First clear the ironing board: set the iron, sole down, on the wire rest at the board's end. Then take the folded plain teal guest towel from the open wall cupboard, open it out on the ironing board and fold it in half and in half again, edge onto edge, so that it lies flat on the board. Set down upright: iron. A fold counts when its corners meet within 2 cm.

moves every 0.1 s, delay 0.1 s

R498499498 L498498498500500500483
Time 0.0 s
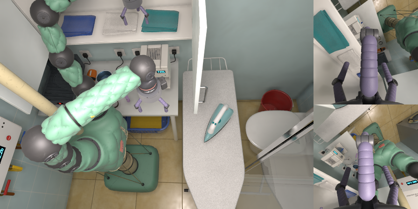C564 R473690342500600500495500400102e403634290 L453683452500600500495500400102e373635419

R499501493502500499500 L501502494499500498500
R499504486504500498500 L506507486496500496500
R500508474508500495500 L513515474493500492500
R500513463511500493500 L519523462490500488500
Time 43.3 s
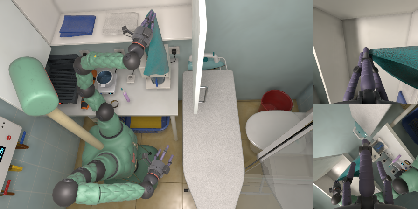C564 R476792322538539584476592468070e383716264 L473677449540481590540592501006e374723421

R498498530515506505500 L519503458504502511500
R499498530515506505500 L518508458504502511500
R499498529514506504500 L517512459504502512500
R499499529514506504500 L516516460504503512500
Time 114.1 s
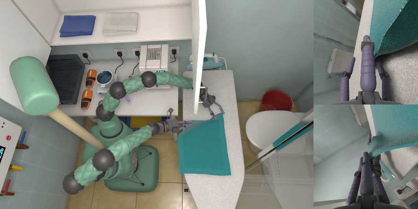C564 R511816369592531523473594480007e404749302 L561841388553540425416536460066e452773424

L514500498511502488500
L513501498511502489500
L508500498507501492500
hold
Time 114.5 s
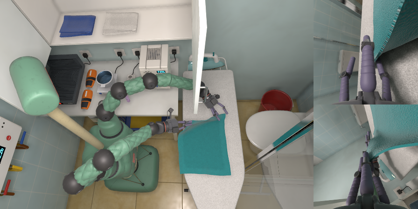C564 R511816369592531523473594480007e404749302 L565842388556542429421552468066e454775422

L500498499
hold
hold
hold
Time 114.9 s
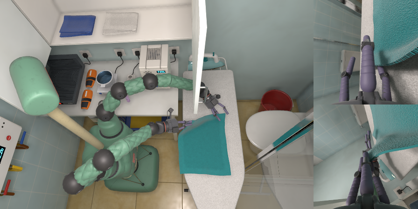C564 R511816369592531523473594480007e404749302 L566842388557542429421553468066e454775422

hold
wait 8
L500500497505501501460
L500503495510502503460
L501504493513503504460
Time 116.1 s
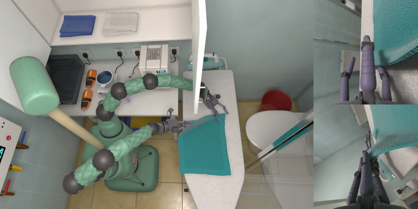C564 R511816369592531523473594480007e404749302 L566842388557543430421553469066e454774422

L500504494512503504460
L500501496508502502460
L499499498504501501490
L499498499501500500490
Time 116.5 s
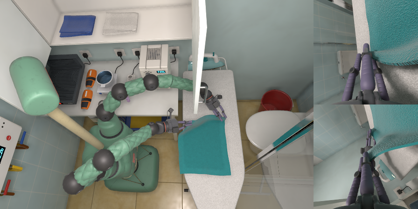C564 R511816369592531523473594480007e404749302 L566844386552555435418553479026e455772419

L499498500500500500490
L499498499500500500490
L499498499500500500490
L499498499500500500490
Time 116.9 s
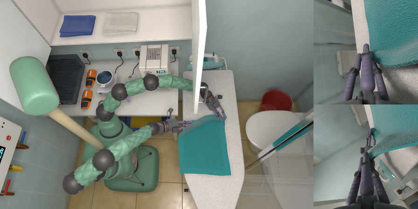C564 R511816369592531523473594480007e404749302 L567844386552556435418553479025e455772419

L499498499500500500490
L499498499500500500494
L499498499500500500493
L498498499500500500493
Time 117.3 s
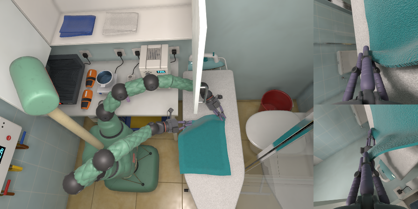C564 R511816369592531523473594480007e404749302 L567844386552556435418553479015e456772419

L498498499500500500494
hold
hold
hold
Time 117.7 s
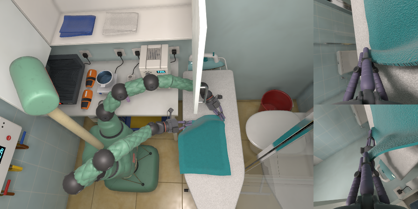C564 R511816369592531523473594480007e404749302 L566844386552556435418553479006e455772419

L499498499500500500490
hold
hold
hold
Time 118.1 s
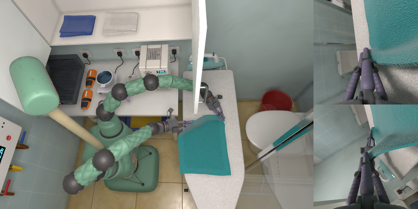C564 R511816369592531523473594480007e404749302 L566844386552556435418553479005e456772419

R492500501502501499500e501498502 L499488493505500496500
R485503503503501498500e500497503 L499476487510501493500
R477505504504502497500e497500505 L498464480515502490500
R475505502504502497500e496499504 L497460475518502489500
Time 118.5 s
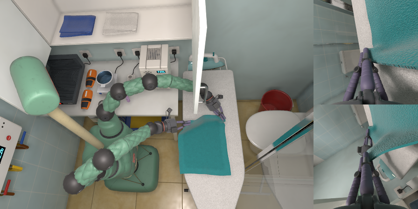C564 R508817370593529523474595482007e404748302 L567839383554557439420558484004e454769418

R477504495505502497500e496498500 L497461468519503489500
R480502486506502498500e495496494 L498464462519503489500
R484498473508503499500e494491486 L498469455519503489500
R487494464510503500500e490489478 L498473451519503490500
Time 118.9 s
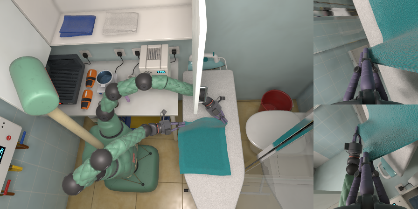C564 R500818366594524522477597491007e401746300 L566825370562563452430572504004e448754409

R490493458510503501500 L497478450518503491500
R493494457510503501500 L497483451516503492500
R495497456509503501500 L497489452515503492500
R496501455508502501500 L498494452514503493500
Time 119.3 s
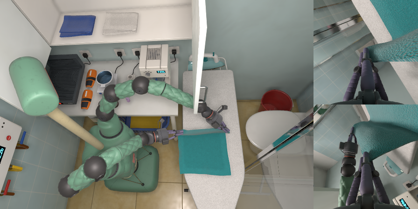C564 R497817351595522522476597503007e395744291 L565819352567565463438576522004e446747398

R496505454508502502500 L498499451513503493500e500513466
R496511451508502502500 L498507449512503494500e501523463
R496517448508502501500e497501482 L497515446512503494500e502531460
R496523447508502501500e504502484 L497521446512503494500
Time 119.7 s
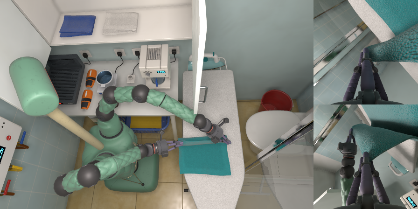C564 R496820336595522523475596512007e391744284 L565820336570565470444576534004e446751389

R497526449508502501500 L498525449512503495500
R497525457507502501500 L499523458510503495500
R497523466505502501500 L498521467508502496500
R497522474504501501500 L498520476505502497500
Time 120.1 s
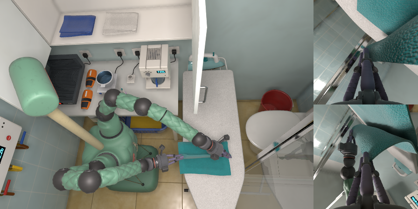C564 R495829318595521523474594522007e392746278 L564830318572565476450573547004e447762375

R498522479503501501500e517510492 L499519479504501498500
R498523481503501501500e522511491 L500521482504501499500
R499524483503501501500e524511490 L499522483504501499500
R498523484503501501500 L499520485503501499500
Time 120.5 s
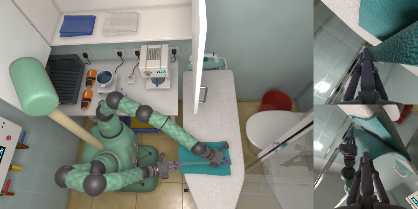C564 R495838310595521522473593526007e397749275 L564838310573565478452571551004e448770368

R498521487503501501500 L499518488503501498500
R497513492 L499511492
R498506497
L499499500
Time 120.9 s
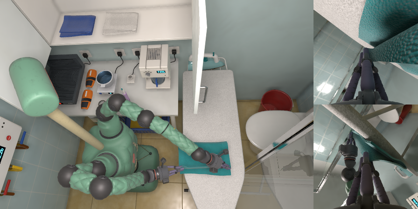C564 R495845306595521522473592529007e403754272 L564844306574564480454570554004e449776364

hold
hold
R499498500500500500540 L498498499500500500540
R499498500500500500540 L496498497500500500540
R498498500500500500540 L496498497500500500540
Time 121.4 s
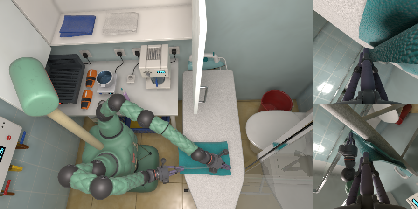C564 R495845305595521522473592529008e403754272 L564844305574564480454570554004e449777363

R499498500500500500540 L498498499500500500540
L498499500500500500534
hold
R499498501
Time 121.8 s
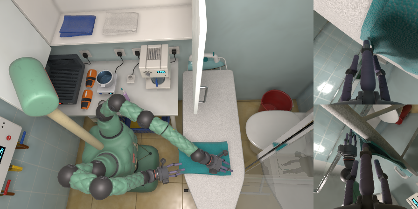C564 R495845305595521522473592529052e403754272 L563844305574564480454570554051e449777363

hold
L499498501
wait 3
L499498502
R499498502 L499498503
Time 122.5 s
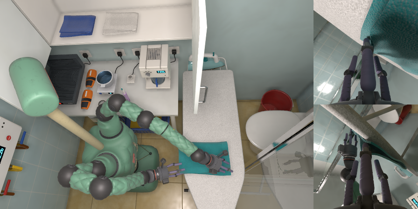C564 R495845305595521522473592529052e403754272 L563844304574564480454570554052e449777363

hold
hold
hold
R498498495 L498498492
R497497489 L497497483
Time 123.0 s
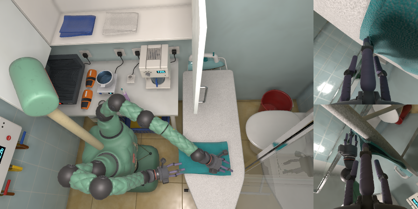C564 R495845305595521522473592529052e403754272 L563844305574564480454570554052e449776363

R495497484 L495495477
R492497484499500499500 L492491479
R489497487493498498500 L486485488496502502500
R486497491487495496500 L479477498492504503500
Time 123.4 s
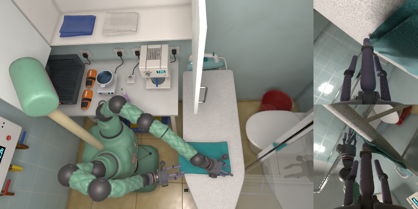C564 R493844300595521522473592528052e400753269 L561843297574565480453570554052e448776359

R483498494483493495500 L472470509489505504500
R481499495481492495500 L466469514488506505500
R483500496481492495500 L463473518488505505500
R486500498481492495500 L463479519488503506500
